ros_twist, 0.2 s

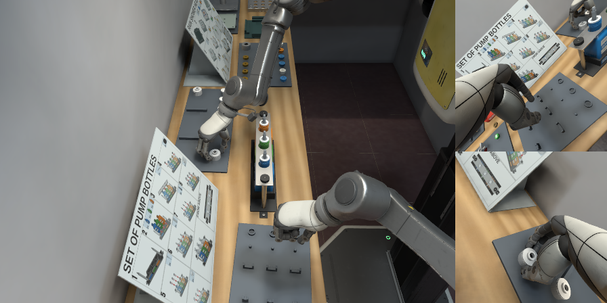R 664 -115 877, 0 0 -100, 86 51 0, 33, tips 15 26 134, 26 76 135, 7 75 135, -11 44 70. L 451 291 1013, 0 0 -100, -97 26 0, 12, tips 15 -31 134, 16 -71 136, 7 -47 80, -11 -44 71. Base. Camera 550 769 1760, 6 -71 -70, -100 -4 -4

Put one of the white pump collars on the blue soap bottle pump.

right_twist: {linear: {x: 0.000, y: 0.000, z: 0.000}, angular: {x: 0.00, y: 0.00, z: 0.00}}
right_gripper: {position: 0.036}
right_thumb: {thumb_x: 0.001, thumb_y: 0.013, thumb_z: -0.002}
right_index: {index_x: 0.000, index_y: 0.010, index_z: 0.000}
right_middle: {middle_x: 0.000, middle_y: 0.010, middle_z: -0.002}
right_ring: {ring_x: 0.000, ring_y: 0.000, ring_z: 0.000}
left_twist: {linear: {x: 0.000, y: 0.000, z: 0.000}, angular: {x: 0.00, y: 0.00, z: 0.00}}
left_gripper: {position: 0.011}
left_thumb: {thumb_x: 0.000, thumb_y: 0.000, thumb_z: 0.000}
left_index: {index_x: 0.000, index_y: 0.000, index_z: 0.000}
left_middle: {middle_x: 0.000, middle_y: 0.000, middle_z: 0.000}
left_ring: {ring_x: 0.000, ring_y: 0.000, ring_z: 0.000}
cmd_vel: {linear: {x: 0.000, y: 0.000}, angular: {z: 0.00}}
